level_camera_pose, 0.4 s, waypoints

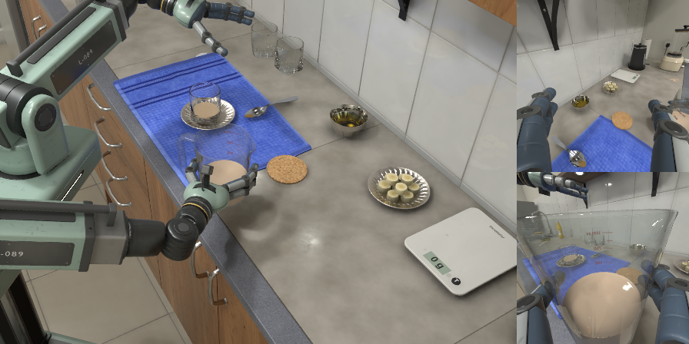R -51 835 950, 30 11 95, 95 0 -31, 106, tips 0 -63 146, 12 62 147, -12 59 147. L -39 668 1225, 90 29 -33, -37 8 -93, 126, tips 0 75 145, 12 -74 147, -12 -74 147. Camera 1864, 2 67 75, 100 -2 0
R487709488530511595595500469106t500500500i500500500m500500500 L490667556590529467463508407126t500500500i500500500m500500500

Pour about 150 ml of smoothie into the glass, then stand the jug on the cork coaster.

R467708509495511599600506504092t500535501i500471502m500470501 L490667556590529467463509407126
